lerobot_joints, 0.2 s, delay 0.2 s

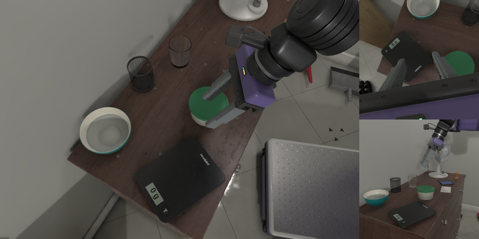R joints 50 92 -87 133 -113 82 74, 784 92 261, 46 10 -88, 19 -98 -1, 58. Torso joints 408. Camera 818 355 714, 6 -45 -89, -99 -15 1
{"j1.pos": 49.7, "j2.pos": 92.4, "j3.pos": -87.1, "j4.pos": 132.9, "j5.pos": -113.2, "j6.pos": 81.6, "j7.pos": 74.4, "grip.pos": 53, "t1.pos": 408.0}

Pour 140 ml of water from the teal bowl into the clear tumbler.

{"j1.pos": 40.8, "j2.pos": 87.5, "j3.pos": -96.8, "j4.pos": 123.7, "j5.pos": -133.8, "j6.pos": 80.0, "j7.pos": 79.0, "grip.pos": 36, "t1.pos": 408.0}
